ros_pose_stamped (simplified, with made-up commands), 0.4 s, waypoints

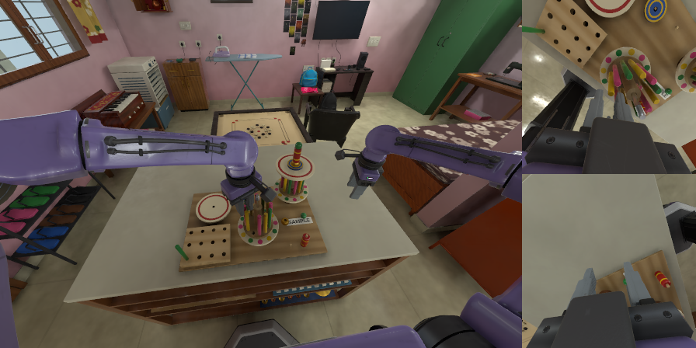R 487 -399 183, 0 0 -100, -94 34 0, 48. L 430 -7 234, 0 0 -100, 49 -87 0, 21. Base. Camera 131 -13 661, 71 -10 -70, -14 -99 0
right_pose: {position: {x: 0.4869, y: -0.3994, z: 0.1826}, orientation: {x: -0.575, y: 0.818, z: 0.001, w: 0.002}}
right_gripper: {position: 0.0477}
left_pose: {position: {x: 0.4299, y: -0.0071, z: 0.2336}, orientation: {x: 0.968, y: 0.252, z: 0.000, w: 0.000}}
left_gripper: {position: 0.0206}
base: {forward: 0.0000, left: 0.0000, turn_left: 0.000}

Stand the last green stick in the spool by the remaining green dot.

right_pose: {position: {x: 0.4867, y: -0.3989, z: 0.1829}, orientation: {x: -0.575, y: 0.818, z: 0.001, w: 0.002}}
left_pose: {position: {x: 0.4040, y: 0.1471, z: 0.2139}, orientation: {x: 0.916, y: 0.401, z: 0.000, w: -0.002}}
base: {forward: 0.0000, left: 0.0000, turn_left: -0.001}
